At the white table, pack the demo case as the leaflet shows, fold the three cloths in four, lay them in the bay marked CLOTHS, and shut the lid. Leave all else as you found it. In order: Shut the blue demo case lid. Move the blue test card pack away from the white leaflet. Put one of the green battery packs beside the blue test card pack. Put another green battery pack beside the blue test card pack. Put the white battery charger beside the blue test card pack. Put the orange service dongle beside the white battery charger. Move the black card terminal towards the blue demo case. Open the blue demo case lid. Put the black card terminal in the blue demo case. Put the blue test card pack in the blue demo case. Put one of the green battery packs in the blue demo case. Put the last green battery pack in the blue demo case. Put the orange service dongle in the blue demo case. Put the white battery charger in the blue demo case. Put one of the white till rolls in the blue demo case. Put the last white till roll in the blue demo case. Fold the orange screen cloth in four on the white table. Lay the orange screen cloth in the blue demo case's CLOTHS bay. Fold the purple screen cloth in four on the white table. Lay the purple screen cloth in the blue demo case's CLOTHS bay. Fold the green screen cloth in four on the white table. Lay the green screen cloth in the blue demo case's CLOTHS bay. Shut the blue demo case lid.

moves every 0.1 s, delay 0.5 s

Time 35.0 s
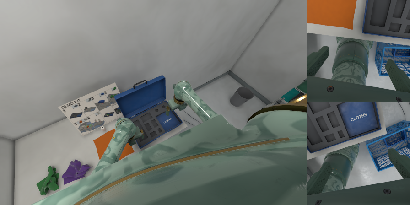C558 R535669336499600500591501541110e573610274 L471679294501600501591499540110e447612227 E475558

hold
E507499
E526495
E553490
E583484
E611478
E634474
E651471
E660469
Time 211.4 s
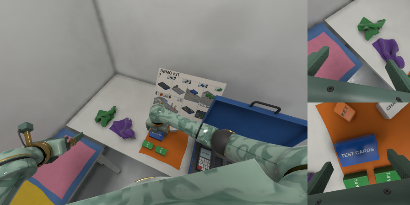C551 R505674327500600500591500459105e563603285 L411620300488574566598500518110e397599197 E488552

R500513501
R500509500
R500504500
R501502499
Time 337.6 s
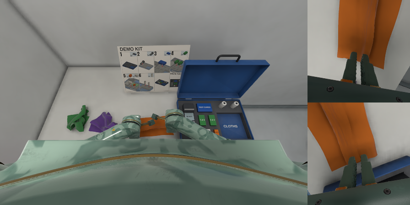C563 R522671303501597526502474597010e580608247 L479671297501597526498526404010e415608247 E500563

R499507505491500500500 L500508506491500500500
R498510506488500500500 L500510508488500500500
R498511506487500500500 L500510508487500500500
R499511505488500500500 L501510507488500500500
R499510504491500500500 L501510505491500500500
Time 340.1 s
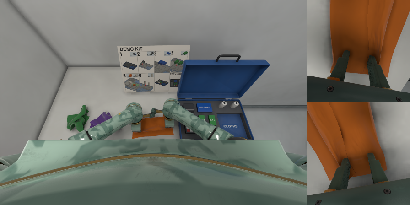C563 R521683305500600499502501600035e571608257 L479682300500600499498499400035e424608257 E500563

hold
R501502496499500500508 L500502495499500500508
R501502494499500500516 L500502493499500500516
R501502493 L499502493
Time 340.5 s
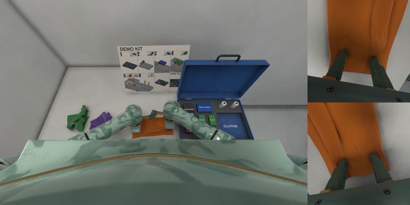C563 R521683303500600499502501600044e572608255 L479682298501600499498499400044e423608256 E500563

R500502494500500499509 L499502493500500500509
R500502494 L500502493
R500502495500500500508 L500502494500500501508
R501502494 L499502494
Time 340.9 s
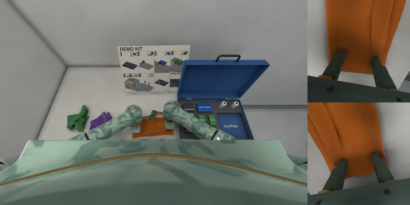C563 R521683302500600499502501600059e572608255 L479682297500600499498499400060e423608255 E500563

R501502494500500500500 L499502494500500500500
hold
hold
hold
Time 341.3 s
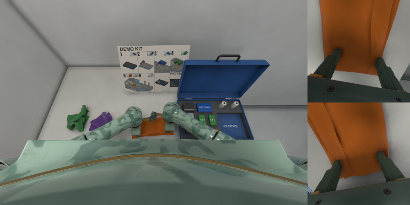C563 R521683300500600499502501600076e572609254 L479682295500600499498499400076e423608254 E500563

R500499498 L500500498
R500496498499500500496 L499497498500500500497
R500493501e503498503 L499493500
R501490504500500500487 L500490503500500500490
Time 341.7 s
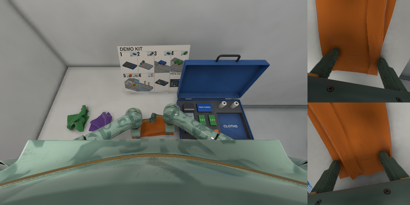C563 R521683299500600500502500600076e573609253 L479682294500600499498499400076e422608253 E500563

R501489507 L501489507
R500489509500500500490 L500489509500500500489
R499490510 L500490510501500500500
R499491510501500500496 L500492509501500500496
R500494508 L501495507
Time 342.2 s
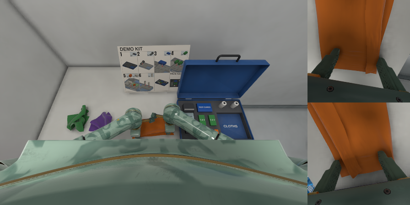C563 R521681299500600499502501600072e574609253 L479681294500600499498499400073e422608253 E500563

R500497505 L500497504
R500498502 L499498502
hold
hold
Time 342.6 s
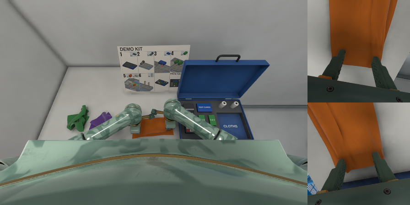C563 R521677303500600499502501600052e574608255 L479676297500600500498500400052e422608255 E500563

hold
R500503500 L500503500
R500506501 L500506501500500500504
R500509502 L499508502
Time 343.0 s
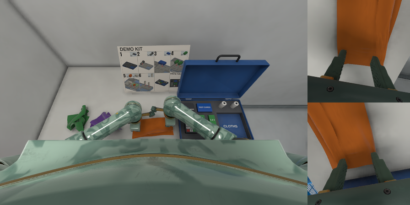C563 R521675305500600500502500600048e573608256 L479675300500600500498500400048e422608256 E500563

R500511502 L499511503
R501512501 L499512503
R500510501 L500510502
R500508500 L500508500
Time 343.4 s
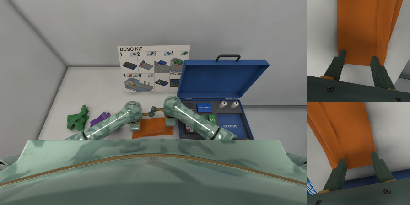C563 R521676305500600500502500600048e573608257 L479676300500600500498500400048e422608256 E500563

R500507500 L500506500
R501506500 L500504500
R500503500 L501502500
R500503500
